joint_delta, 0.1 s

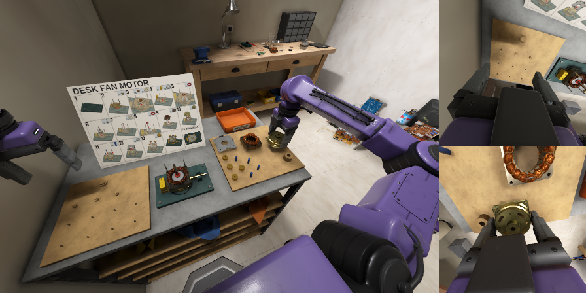R joints 130 82 62 105 -38 -124 -20, 446 -431 60, -1 0 -100, 100 -7 -1, 75. L joints 170 13 6 97 12 -89 34, 478 269 178, 0 0 -100, 0 -100 0, 94. Torso joints 610. Base. Head -23 46. Camera 125 -32 477, 64 -27 -72, -39 -92 0

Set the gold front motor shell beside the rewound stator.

R472514486516442563463490 L500500500501500500500500 B500500500
